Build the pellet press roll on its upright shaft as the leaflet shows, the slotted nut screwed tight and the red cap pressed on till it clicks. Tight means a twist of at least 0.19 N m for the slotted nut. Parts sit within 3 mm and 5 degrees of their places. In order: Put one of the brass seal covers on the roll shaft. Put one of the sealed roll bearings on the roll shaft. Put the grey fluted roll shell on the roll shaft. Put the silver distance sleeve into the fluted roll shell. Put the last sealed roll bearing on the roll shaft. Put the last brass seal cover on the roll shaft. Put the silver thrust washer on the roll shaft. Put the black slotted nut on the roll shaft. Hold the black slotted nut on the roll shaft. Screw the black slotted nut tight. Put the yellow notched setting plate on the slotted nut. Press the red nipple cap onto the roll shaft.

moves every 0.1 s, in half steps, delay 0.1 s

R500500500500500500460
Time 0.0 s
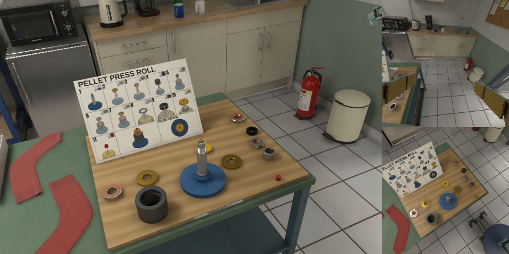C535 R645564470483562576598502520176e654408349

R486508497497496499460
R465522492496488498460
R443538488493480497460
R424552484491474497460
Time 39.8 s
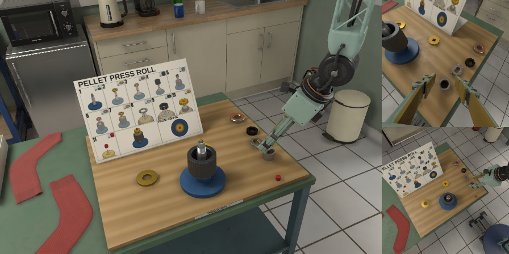C535 R559657452462589526557500582068e596465417

R498520501500502500460
R500510500500502500460
R500504500500500500460
hold
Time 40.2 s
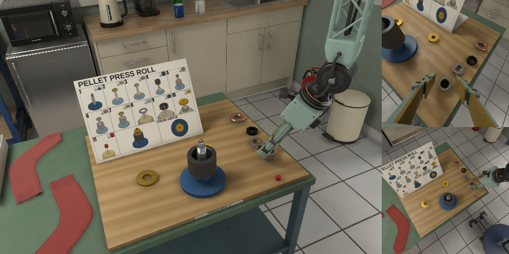C535 R559662452462589526558500582067e595469420

R500500500500500500460
R500500500500500500460
R500500500500500500490
R500500500500500500490
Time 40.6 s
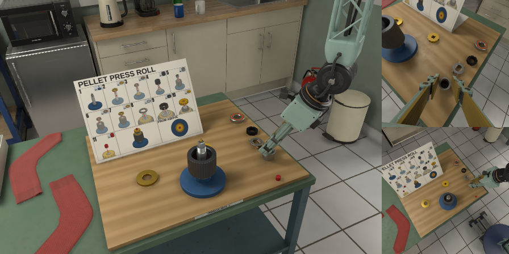C535 R559662452462589526558500582041e595469420

R500500500502500499490
hold
R500500500500500500500
hold
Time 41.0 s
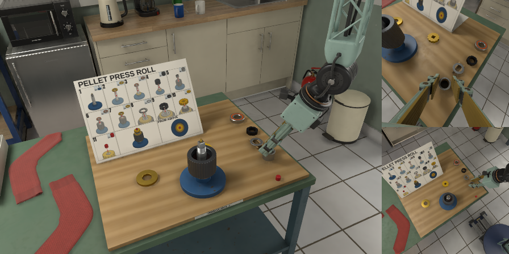C535 R559662452463589527558500582041e594469420

hold
R500476500
R499448498
R498418497499494498500
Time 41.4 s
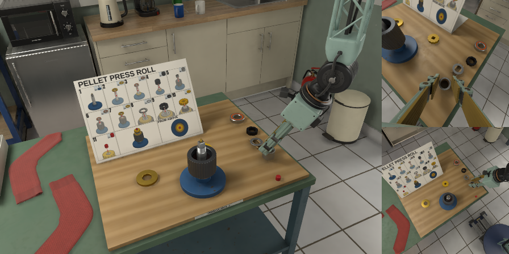C535 R559659452462589527558500582041e595468419

R495402496499488498500
R489394495500484500500
R483394492498482501500
R475402488498482501500
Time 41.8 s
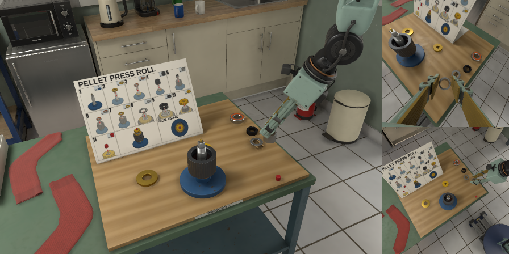C535 R557639451461589524551499586041e600451407

R467408484498482501500
R451414478499482503500
R437420473498482501500
R423436466498482501500
